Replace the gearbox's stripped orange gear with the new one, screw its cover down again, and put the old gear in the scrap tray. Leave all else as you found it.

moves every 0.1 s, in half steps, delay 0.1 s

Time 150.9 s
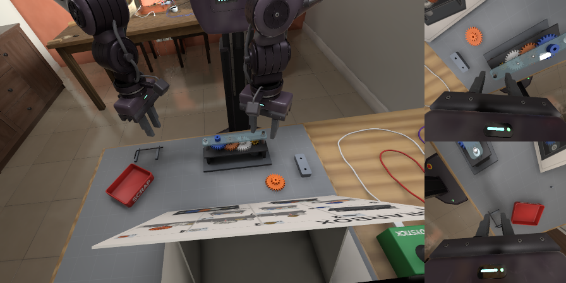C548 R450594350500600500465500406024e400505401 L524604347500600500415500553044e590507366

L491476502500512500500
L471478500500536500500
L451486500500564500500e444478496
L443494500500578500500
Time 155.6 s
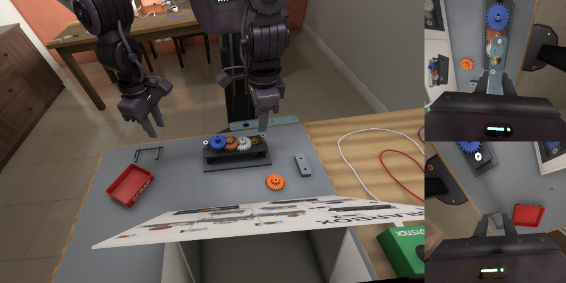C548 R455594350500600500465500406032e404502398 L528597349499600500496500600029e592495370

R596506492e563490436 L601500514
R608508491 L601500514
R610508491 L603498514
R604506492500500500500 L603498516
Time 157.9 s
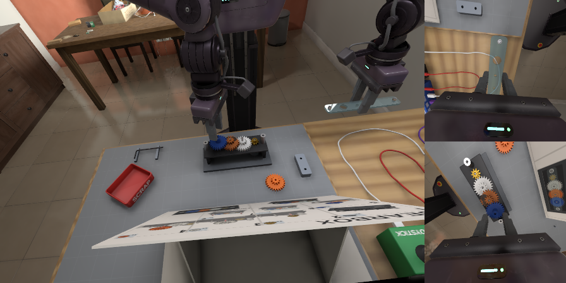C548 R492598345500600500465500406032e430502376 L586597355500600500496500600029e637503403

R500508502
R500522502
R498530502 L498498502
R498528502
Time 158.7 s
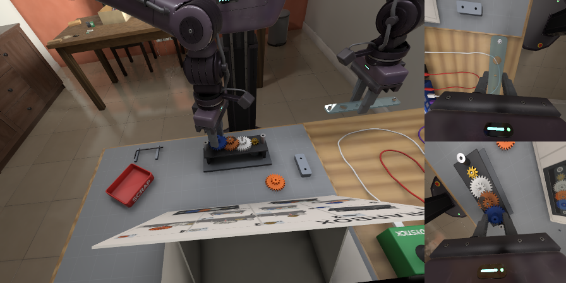C548 R493605345500600500465500406032e431505375 L586597355500600500496500600029e637503402

R500500502500500500468
hold
hold
hold
hold
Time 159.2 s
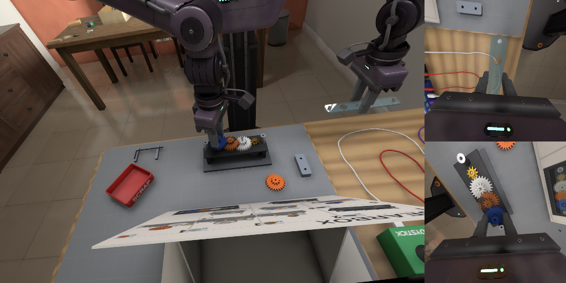C548 R493605345500600500465500406021e432506375 L586597355500600500496500600029e637503402

hold
hold
hold
R498492502
R498480502
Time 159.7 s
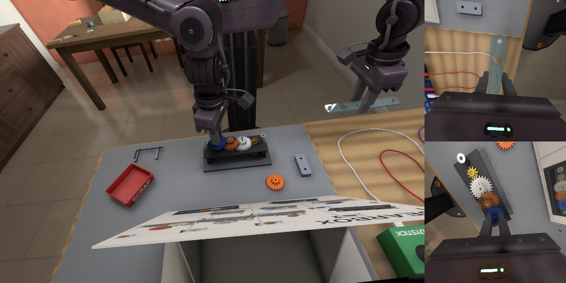C548 R493604345500600500465500406014e431505375 L586597355500600500496500600029e637503402

R498472502
R498470502
R498478502
R499490504
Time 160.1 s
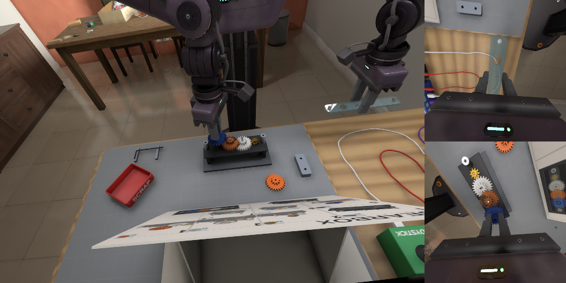C548 R493599345500600500465500406014e430503376 L586597355500600500496500600029e637503402

hold
hold
hold
R484490501
R465484499
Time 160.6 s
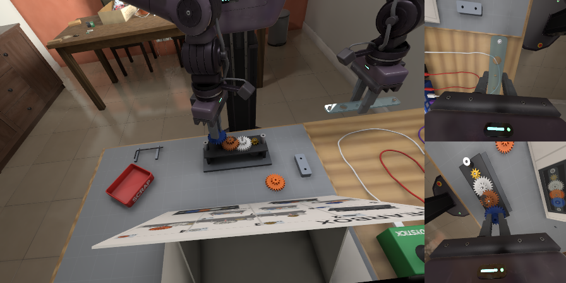C548 R492598345500600500465500406014e430502377 L586597355500600500496500600029e637503402

R437490499e458490526
R413504498e446496533
R407524494e444514531
R415548496e456524523
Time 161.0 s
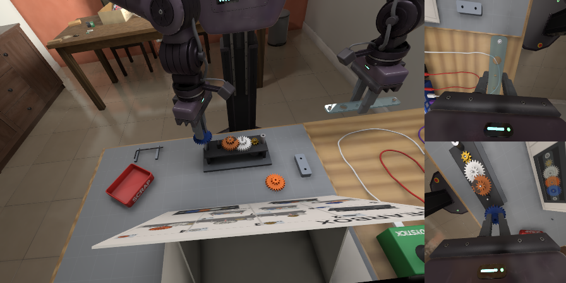C548 R478598344500600500465500406014e418502383 L586597355500600500496500600029e637503402

R435572498e473534511
R455584499e488538499
R473580500
R487566501
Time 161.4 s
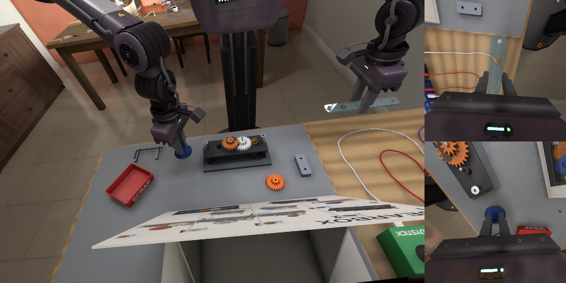C548 R465614343500600501465501406014e414510384 L585597355500600500496500600029e637504402

R496546501
R498528502
hold
L500498502
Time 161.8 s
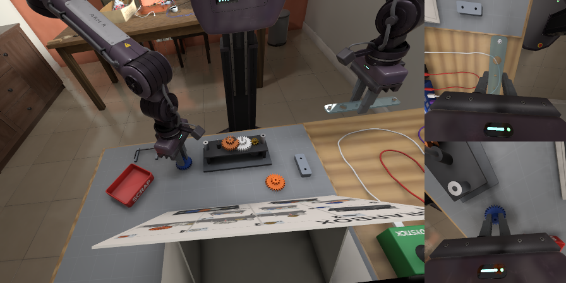C548 R464623343500600500465500406014e415514383 L585597355500600500496500600029e637504403

R500498502
hold
hold
R500498502500500500519
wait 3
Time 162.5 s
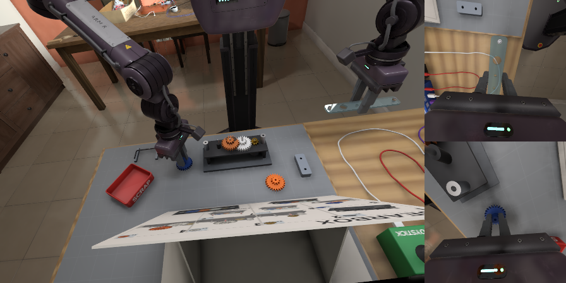C548 R464623343500600500465500406017e415514383 L586597355500600500496500600029e637504402

R500500502
hold
R500490502
R500472502
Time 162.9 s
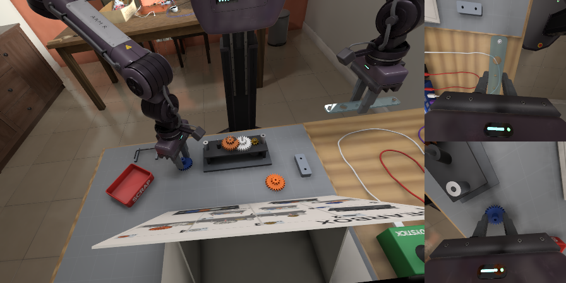C548 R464623343500600500465500406033e415514383 L585597355500600500496500600029e637504402

R507448504498504500500
R522426505500508500500
R540418504500510500500e518464494
R562422505500514500500e532462484
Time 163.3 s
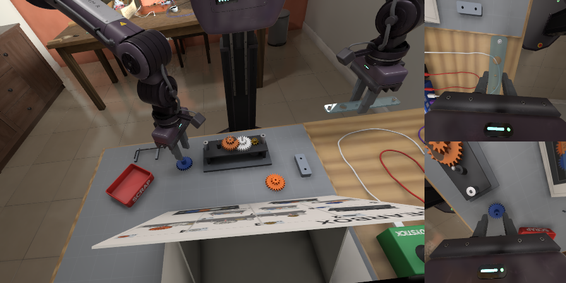C548 R469608344500600499461500408033e415507384 L585597355500600500496500600029e637503402

R582442507500518500500e549474472
R596470508502518500500e564492460
R598488509502516500500e575502457
R594498508500514500500e572506462
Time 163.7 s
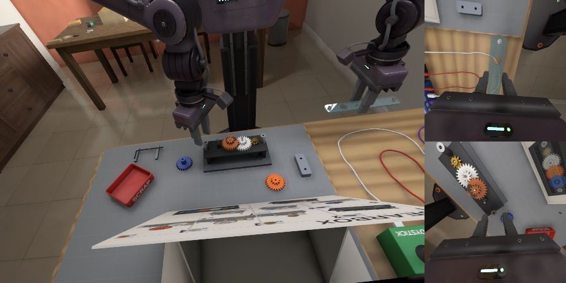C548 R489600345500600500449500414033e428504377 L586597355500600500496500600029e637503402

R576500506500510498500
R548502506
R523502505498502500500
R507502504
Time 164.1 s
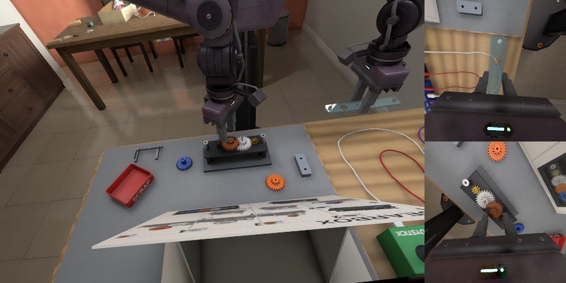C548 R501601346500600500445500417033e437505373 L586597355500600500496500600029e637503402

hold
hold
hold
R498516502
R497530503502498498500
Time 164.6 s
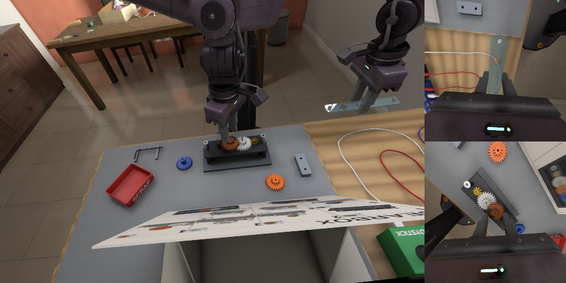C548 R501601346500600500445500417033e437506372 L586597355500600500496500600029e637503402

R497532503
R498524502
hold
R500502502
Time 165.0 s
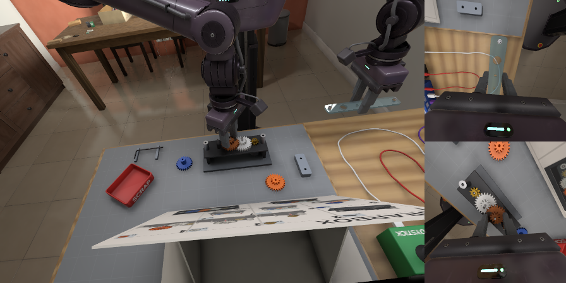C548 R501608346500600501445501416033e438509372 L586597355500600500496500600029e637503402

hold
hold
hold
R498498502498500500467
hold
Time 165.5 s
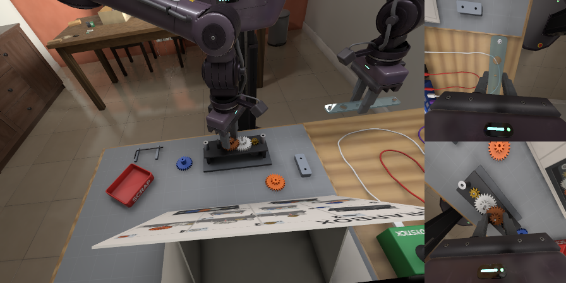C548 R501608346500600500445500416033e438509372 L586597355500600500496500600029e637503402

R497498503500500500500
hold
hold
hold
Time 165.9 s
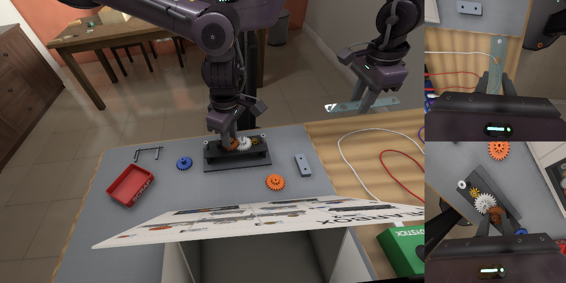C548 R501608346500600500445500416022e438509372 L586597355500600500496500600029e637503402

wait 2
R498494502
R498484502
R498476502
R500472502
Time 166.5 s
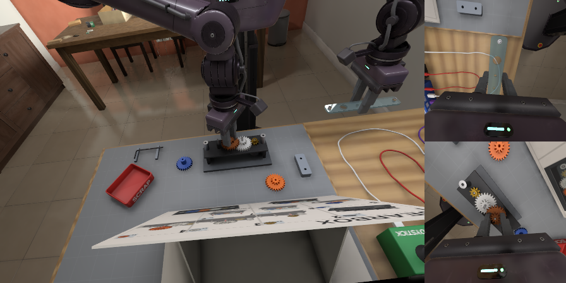C548 R501606346500600500445501416022e437508372 L586597355500600500496500600029e637503402

R500472502
R498474502e503482503
R498482502
hold
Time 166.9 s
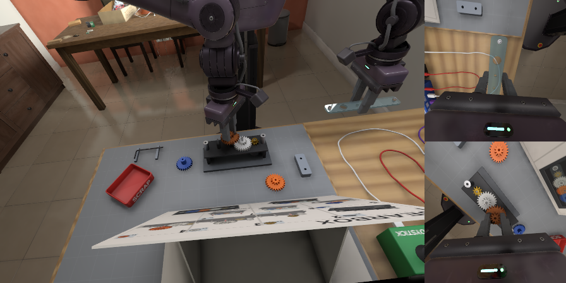C548 R501600345500600500445500416022e437505373 L586597355500600500496500600029e637503402

hold
hold
R486490499
R470482496
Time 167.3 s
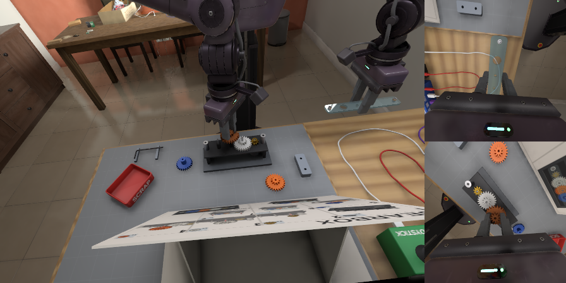C548 R500599345500600500445500416022e436504373 L586597355500600500496500600029e637503402

R443484490500502500500
R418492482500504500500
R406498480500506500500
R402502479500506500500e446498531
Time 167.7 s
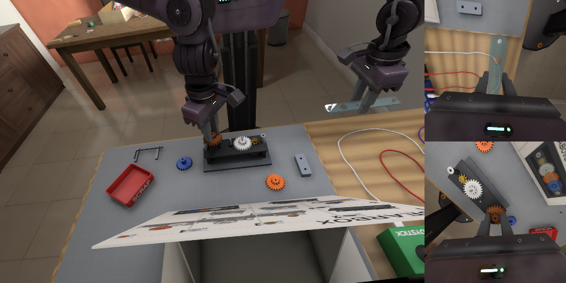C548 R485597342500600501443501418022e425504379 L586597355500600500496500600029e637503402

R403508477500508500500e451502530
R405514477498508502500e457506528
R404522479500508502500
R406526480500508500500
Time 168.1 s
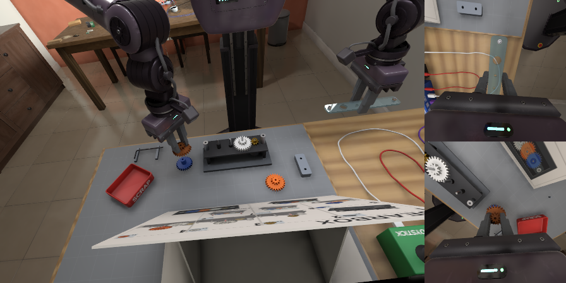C548 R464600336500600500439500421022e415505385 L586597355500600500496500600029e637503402

R406530480500506500500
R406530480498506502500
R408530480498508502500e483514513
R410530481500506500500e488512510
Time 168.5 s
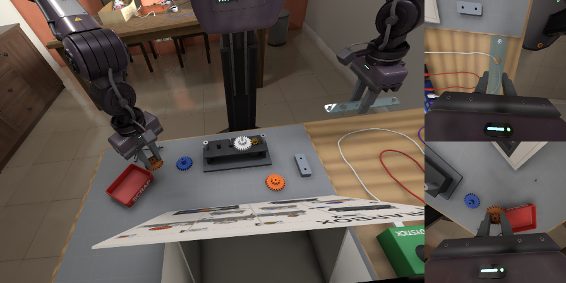C548 R443607331500600500434500425022e408508390 L585597355500600500496500600029e637503402

R416528480500504500500e493512505
R426524484500504502500e493520503
R447518489e491526504
R466512495498502500500
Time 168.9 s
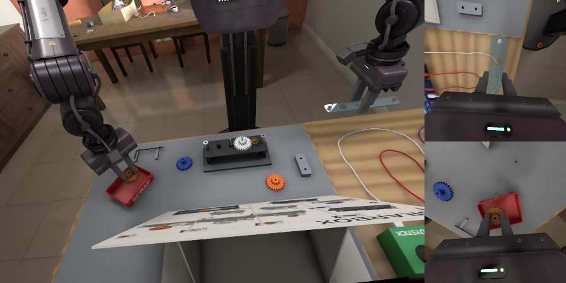C548 R427613328500600500433500426022e406513392 L585597355500600500496500600029e637503402

R484504499
hold
hold
hold
